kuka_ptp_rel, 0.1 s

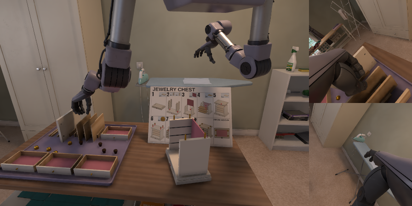R joints -3 8 129 6 -83 0, 448 -299 1189, 10 -6 -99, 99 7 10, 96, tips 15 -37 107, 29 132 104, 5 133 105, -19 133 102, -45 125 81. L joints 4 11 71 -21 -53 61, 469 438 955, 0 0 -100, -65 -76 0, 15, tips 15 -32 124, 22 -62 125, 5 -62 125, -12 -62 121, -31 -63 109. Torso joints 734. Base. Camera -503 349 1329, 89 -29 -35, -32 -95 -2

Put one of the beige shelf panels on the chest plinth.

R: PTP_REL {A1 0.01, A2 -0.08, A3 -0.01, A4 -0.04, A5 0.00, A6 -0.04}
L: PTP_REL {A1 -0.54, A2 0.34, A3 0.86, A4 0.33, A5 -0.43, A6 0.11}
L: GRIP(15.6)
